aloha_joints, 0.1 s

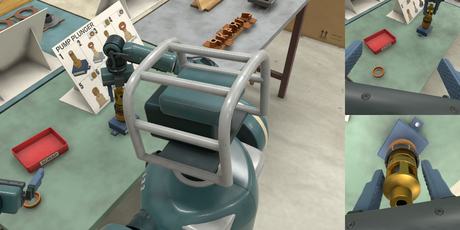R joints 71 49 -58 79 -105 104 70, 532 -342 141, -1 1 -100, -71 -71 -1, 53. L joints 40 53 4 132 -81 79 -8, 388 181 375, 49 -77 -40, -87 -48 -15, 110. Torso joints 414. Base. Camera -194 427 1027, 40 -61 -69, -84 -54 -1
[0.699, 0.926, 0.075, 2.295, -1.419, 1.378, -0.139, 1.00, 1.248, 0.847, -1.020, 1.374, -1.829, 1.820, 1.221, 0.48, 0.414, 0.000, 0.000, 0.000]

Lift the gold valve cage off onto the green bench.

[0.699, 0.926, 0.075, 2.295, -1.419, 1.378, -0.139, 1.00, 1.231, 0.839, -0.991, 1.373, -1.848, 1.835, 1.668, 0.48, 0.414, 0.000, 0.000, 0.000]
